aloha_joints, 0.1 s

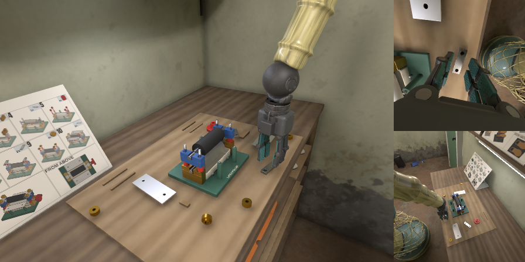R joints 143 24 5 128 -60 -26 -21, 566 -293 56, 0 0 -100, -92 38 0, 35. Torso joints 609. Base. Camera 519 302 464, 38 -79 -48, -91 -40 -5
[2.490, 0.423, 0.082, 2.235, -1.046, -0.447, -0.374, 0.32, 0.609, 0.000, 0.000, 0.000]

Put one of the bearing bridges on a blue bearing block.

[2.488, 0.421, 0.080, 2.236, -1.049, -0.439, -0.371, 0.32, 0.609, 0.000, 0.000, 0.000]
